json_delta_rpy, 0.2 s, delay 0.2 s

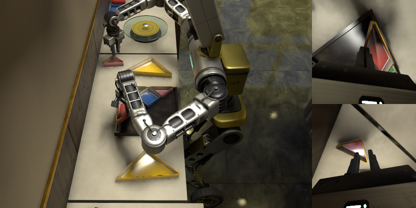R 474 -334 70, 0 0 -100, -69 -73 0, 24. L 394 125 81, 0 0 -100, 66 -75 0, 2. Base. Camera 319 1001 1085, -3 -68 -74, -100 5 0

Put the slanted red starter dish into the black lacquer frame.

{"right": {"position": {"x": 0.1, "y": -0.2, "z": -7.6}, "rotation": {"roll": 0.0, "pitch": 0.0, "yaw": 0.5}}, "left": {"position": {"x": -0.8, "y": 0.1, "z": -6.2}, "rotation": {"roll": -0.4, "pitch": 0.1, "yaw": 0.5}, "grip": 0.00}}
